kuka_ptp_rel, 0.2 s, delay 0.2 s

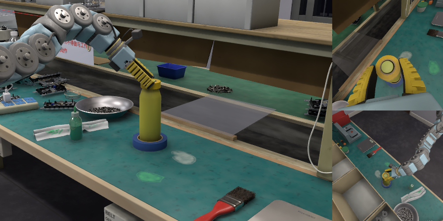R joints -65 16 19 16 -15 -32 -122, 762 315 211, 66 -28 -69, -39 -92 1, 57. Torso joints 261. Base. Camera 288 -794 524, 41 85 -32, 90 -43 2

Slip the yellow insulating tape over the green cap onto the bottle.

PTP_REL {A1 0.08, A2 -0.06, A3 0.01, A4 0.10, A5 0.08, A6 -0.07, A7 -0.01}
GRIP(80.8)
